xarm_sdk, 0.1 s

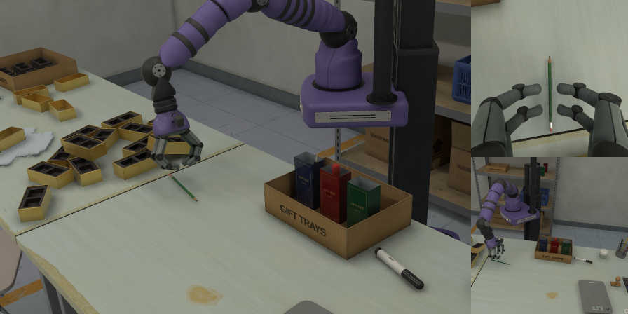R 468 504 61, -20 28 -94, 81 58 0, 20, tips 18 -18 131, 18 18 131, -18 18 131, -18 -18 131. Camera 113 1872 763, 14 -89 -44, -99 -12 -8
arm.set_servo_cartesian([468.0, 503.9, 61.1, -179.9, -20.0, 125.6])
arm.set_gripper_position(137)
arm.move_thumb(18.4, -18.3, 130.9)
arm.move_index(18.4, 18.1, 130.7)
arm.move_middle(-18.4, 18.5, 130.9)
arm.move_ring(-18.4, -18.4, 130.9)

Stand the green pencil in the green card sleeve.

arm.set_servo_cartesian([444.2, 535.3, 62.8, -180.1, -10.8, 125.6])
arm.move_thumb(18.4, -18.2, 130.9)
arm.move_index(18.4, 18.3, 130.6)
arm.move_middle(-18.4, 18.4, 130.8)
arm.move_ring(-18.4, -18.4, 130.8)
